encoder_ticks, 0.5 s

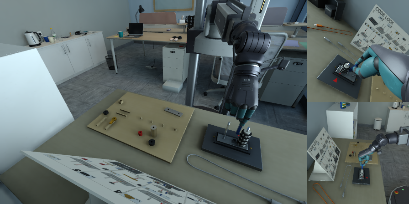R joints -15 85 46 -7 -47 20, 668 171 125, 1 9 -100, 100 0 1, 0, tips 16 41 122, 16 61 122, 7 33 71, -8 29 64, -17 31 56. Torso joints 690. Base. Camera 1068 87 443, -70 -40 -59, -46 89 -6
1875,3013,46,1966,1508,2273,0,16,41,122,16,61,122,7,33,71,-8,29,64,-17,31,56,690,0,0,2048

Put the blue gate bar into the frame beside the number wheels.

1875,2978,49,1962,1544,2280,0,17,53,117,17,49,119,7,33,70,-8,29,63,-17,31,57,690,0,0,2048
